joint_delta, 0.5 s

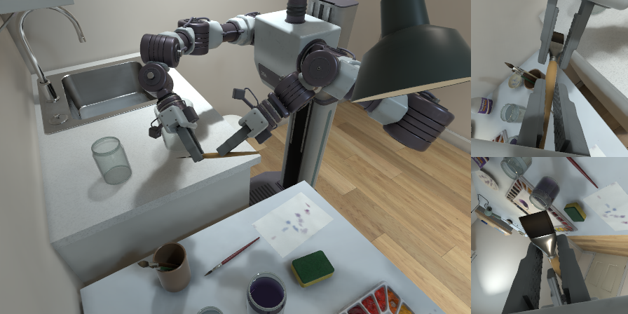R joints 102 -17 -85 35 -56 37 9, 562 301 1055, -11 77 -62, -53 -57 -62, 20. L joints 109 77 -79 137 -71 -19 -91, 523 318 1072, 82 -14 -56, -53 -57 -63, 12. Torso joints 641. Camera 745 780 1522, -37 -64 -67, -86 51 -1

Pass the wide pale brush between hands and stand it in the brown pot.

R500500500500500500500480 L500501500500500501500520
